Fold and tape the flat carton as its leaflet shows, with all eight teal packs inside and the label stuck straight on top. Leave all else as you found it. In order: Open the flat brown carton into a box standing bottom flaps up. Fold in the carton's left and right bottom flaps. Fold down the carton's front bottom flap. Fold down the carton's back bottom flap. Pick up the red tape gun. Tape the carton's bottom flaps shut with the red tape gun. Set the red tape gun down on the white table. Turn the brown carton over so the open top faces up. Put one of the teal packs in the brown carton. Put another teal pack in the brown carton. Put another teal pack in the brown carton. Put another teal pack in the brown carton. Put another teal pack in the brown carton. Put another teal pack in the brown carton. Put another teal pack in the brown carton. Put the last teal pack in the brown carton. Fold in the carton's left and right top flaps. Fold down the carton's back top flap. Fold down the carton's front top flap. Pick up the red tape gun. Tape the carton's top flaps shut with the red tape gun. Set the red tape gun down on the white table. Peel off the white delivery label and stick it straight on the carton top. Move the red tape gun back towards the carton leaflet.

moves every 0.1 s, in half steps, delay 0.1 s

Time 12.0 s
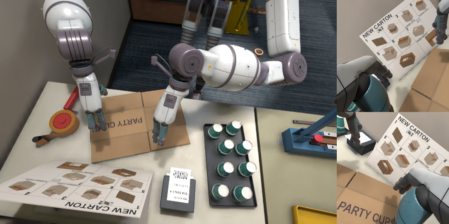C563 R446658329500599513502513401119t521486652i530630654m506630655e405611455 L506657314500600500533500595119t522514652i530370654m506370654e622638364

Re514460508 Le508458523
R500500500e516462508 L500500500e506458522
Re515470506 L500498500e505464519
R500500500e511476504 Le502472516
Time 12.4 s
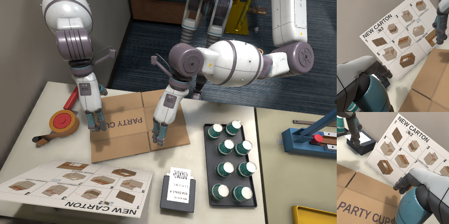C563 R446658329500599512502512401119t521486652i530630654m506630655e408603456 L506656314500600500533500595119t522514652i530370654m506370654e624629368

R500498500e509482504 Le504480512
Re507484503 L500496500e503482510
Le502486507
R500496500 L501494498
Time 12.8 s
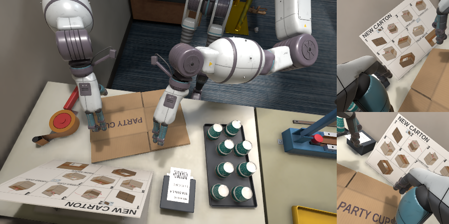C563 R446658329500599513502513401119t521486652i530630654m506630655e410599457 L506656314500600500533500594119t522514652i530370654m506370654e624624371

hold
hold
L498494499
hold
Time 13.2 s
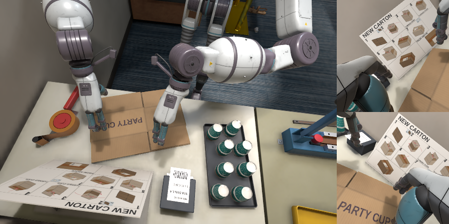C563 R446658329500599513502513401119t521486652i530630654m506630655e411599457 L506656314500600500533500595119t522514652i530370654m506370654e624623372

hold
R519520473 L491508529494502504500t500499500i500501500m500501500
R539542444 L482520557487504506500t500496501i500504501m500505500
R553558431 L478532573481502510500t500493501i500507501m500508500
